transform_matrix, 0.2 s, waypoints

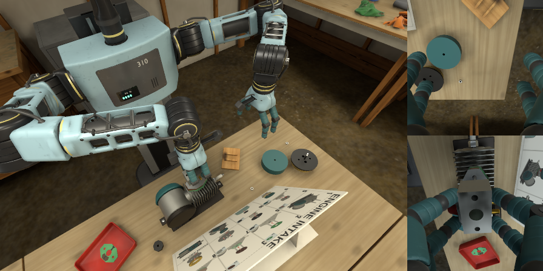R 445 7 207, 0 0 -100, 100 -7 0, 28, tips 19 -22 130, 19 22 130, -19 24 131, -19 -24 131. L 409 266 217, -1 0 -100, -100 0 1, 102, tips 19 59 131, 19 -60 131, -19 -59 131, -19 59 131. Base. Camera 706 -87 723, -54 28 -79, 54 84 -7
right matrix: 0.069 0.998 -0.002 0.445 0.998 -0.069 0.001 0.007 0.001 -0.002 -1.000 0.207; gripper: 0.028; thumb: 0.019 -0.022 0.130; index: 0.019 0.022 0.130; middle: -0.019 0.024 0.131; ring: -0.019 -0.024 0.131
left matrix: 0.000 -1.000 -0.009 0.409 -1.000 0.000 -0.003 0.266 0.003 0.009 -1.000 0.217; gripper: 0.102; thumb: 0.019 0.059 0.131; index: 0.019 -0.060 0.131; middle: -0.019 -0.059 0.131; ring: -0.019 0.059 0.131
base: 0.000 0.000 0.000

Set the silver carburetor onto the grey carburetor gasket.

right matrix: 0.069 0.998 -0.001 0.445 0.998 -0.069 0.001 0.007 0.001 -0.001 -1.000 0.206; gripper: 0.013; thumb: 0.019 -0.004 0.124; index: 0.019 -0.006 0.117; middle: -0.019 -0.008 0.116; ring: -0.019 0.007 0.117
left matrix: 0.000 -1.000 -0.009 0.409 -1.000 0.000 -0.002 0.266 0.002 0.009 -1.000 0.217; index: 0.019 -0.059 0.131
